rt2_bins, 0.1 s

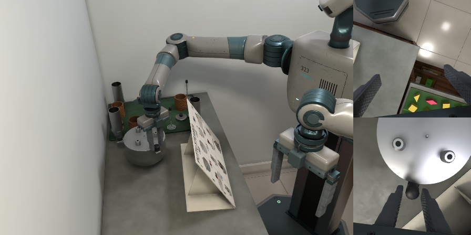R 584 -407 142, 0 0 -100, -100 -9 0, 37. L 548 251 398, 0 0 -100, 0 100 0, 128. Base. Camera 1094 558 1050, -44 -69 -58, -82 57 -5

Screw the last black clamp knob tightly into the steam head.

0 128 127 127 128 128 172 182 128 128 128 128 128 128 0 128 128 128
